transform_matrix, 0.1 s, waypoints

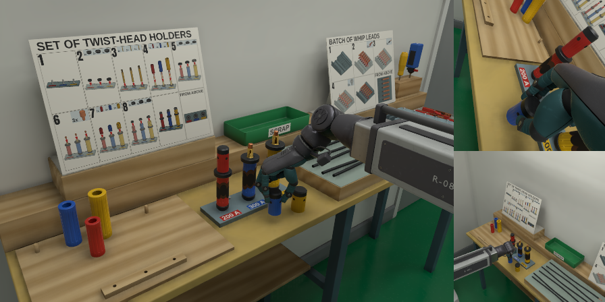R 617 -68 73, 0 0 -100, 80 60 0, 25, tips 15 27 122, 24 66 123, 6 68 123, -8 28 64, -17 31 56. Base. Camera 145 581 572, 64 -64 -43, -71 -71 1
matrix: -0.600 0.800 0.001 0.617 0.800 0.600 -0.004 -0.068 -0.004 -0.001 -1.000 0.073; gripper: 0.025; thumb: 0.015 0.027 0.122; index: 0.024 0.066 0.123; middle: 0.006 0.068 0.123; ring: -0.008 0.028 0.064; little: -0.017 0.031 0.056
base: 0.000 0.000 0.000

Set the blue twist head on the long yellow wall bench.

matrix: -0.601 0.800 0.002 0.617 0.800 0.601 -0.007 -0.068 -0.007 -0.003 -1.000 0.049; gripper: 0.011; thumb: 0.017 0.046 0.115; index: 0.023 0.056 0.121; middle: 0.006 0.058 0.120; ring: -0.008 0.029 0.063; little: -0.017 0.031 0.059
base: 0.001 0.000 0.000
